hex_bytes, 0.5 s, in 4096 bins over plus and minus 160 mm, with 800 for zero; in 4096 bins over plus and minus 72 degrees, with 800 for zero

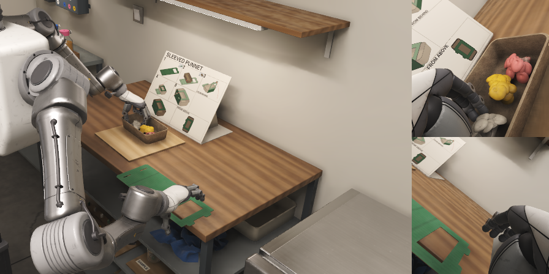R -20 830 1083, 25 91 32, 57 -41 72, 104, tips 8 -18 128, 25 121 130, 7 121 131, -11 122 127. L -242 872 1741, 1 100 0, -100 1 -9, 42, tips 14 -20 134, 26 -78 135, 7 -78 135, -11 -46 62. Base. Camera 903, 3 47 88, 100 -6 0

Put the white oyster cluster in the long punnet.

80080080080080080000080080080080080080080080080080080080080B7FC7928008008008ED80C84F8018057C28098017BD805800800800800800800
